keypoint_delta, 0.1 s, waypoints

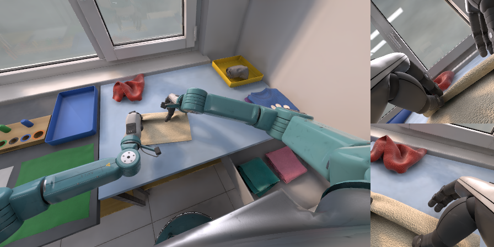R -84 462 388, -47 88 -5, -10 0 99, 58, tips 15 10 124, 21 83 126, 4 84 126. L -198 464 355, -12 68 72, 16 73 -66, 0, tips 14 -37 125, 21 -51 126, 4 -49 125. Base. Head -20 54. Camera 1203, 0 81 58, 100 0 0

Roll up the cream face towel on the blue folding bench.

R499510497501503500500499508t500500500i500499500 L500500500t503479492i499512495m501506497 B500500500 E503498
